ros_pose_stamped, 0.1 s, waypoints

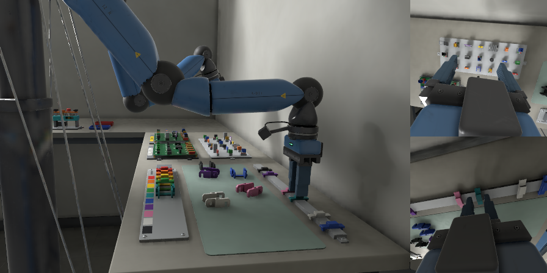R 621 -219 34, 0 0 -100, 10 -99 0, 26. L 492 391 182, 39 16 -91, 3 -99 -16, 94. Base. Camera 368 -916 278, 4 98 -17, 100 -4 2
right_pose: {position: {x: 0.6210, y: -0.2185, z: 0.0338}, orientation: {x: 0.999, y: 0.051, z: -0.001, w: 0.001}}
right_gripper: {position: 0.0264}
left_pose: {position: {x: 0.4918, y: 0.3909, z: 0.1818}, orientation: {x: -0.977, y: 0.000, z: -0.198, w: 0.084}}
left_gripper: {position: 0.0940}
base: {forward: 0.0000, left: 0.0000, turn_left: 0.000}

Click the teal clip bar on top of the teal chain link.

right_pose: {position: {x: 0.6230, y: -0.2186, z: 0.0218}, orientation: {x: 0.999, y: 0.051, z: 0.000, w: 0.001}}
right_gripper: {position: 0.0004}
left_pose: {position: {x: 0.4911, y: 0.3899, z: 0.1824}, orientation: {x: -0.977, y: 0.000, z: -0.197, w: 0.083}}
base: {forward: 0.0006, left: 0.0007, turn_left: 0.000}
